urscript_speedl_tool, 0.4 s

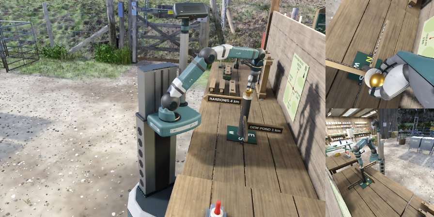R 568 589 1473, -36 80 -48, 47 60 64, 33, tips 14 21 124, 21 69 125, 4 71 125. Base. Camera 931, 0 44 90, 100 -1 0

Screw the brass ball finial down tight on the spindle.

speedl(in_tool([-0.008, 0.004, -0.001, 0.01, 1.28, 1.68]), a=5)
rq_move(206)
set_thumb([-0.001, 0.005, 0.000])
set_index([0.000, 0.000, 0.000])
set_middle([0.000, 0.000, 0.000])
set_base([0.000, 0.000, 0.000])
